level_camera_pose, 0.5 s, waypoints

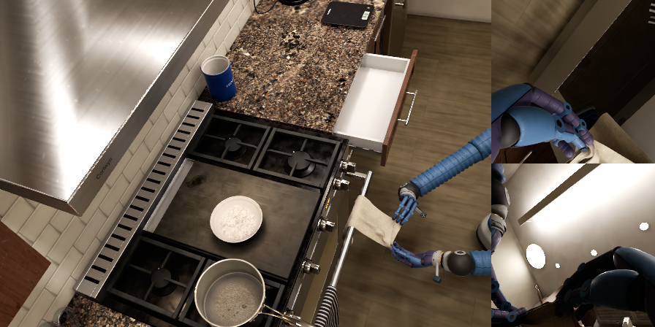R 323 1639 878, -58 -7 -81, 28 -95 -12, 0, tips 14 37 143, 22 50 143, 5 50 143, -11 42 138. L 279 1650 775, -85 -24 47, 22 -97 -10, 0, tips 11 -41 142, 23 -39 141, 7 -50 146, -10 -42 138. Camera 2310, -14 79 60, 99 17 0
R581910470442493419528405488000t500500500i500500500m500500500r500500500 L570913444415476547522403490000t500500500i500500500m500500500r500500500

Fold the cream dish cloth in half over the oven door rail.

R578915471442492419534407485004t501493501i500506499m501507499r501512499 L567917445417471547527404489005t504512502i501484501m499492497r500488499
